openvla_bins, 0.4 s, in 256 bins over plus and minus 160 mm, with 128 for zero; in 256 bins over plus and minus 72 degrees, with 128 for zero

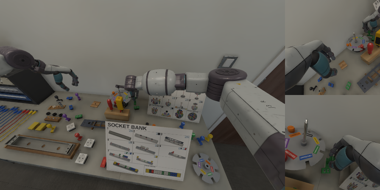R -66 22 812, -1 76 66, 22 -64 74, 15, tips 21 39 153, 34 77 154, 9 74 154. L -471 -60 623, 0 74 67, -32 64 -70, 36, tips 21 -30 153, 34 -86 154, 9 -86 154. Base. Head 0 42. Camera 1460, 0 -74 -67

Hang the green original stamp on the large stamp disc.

117 118 138 128 132 131 1 128 128 128 128 128 128 128 128 128 128 128 128 128 128 128 75 128 128 128 128 128 128 128 128 128 128 128 128 128 128
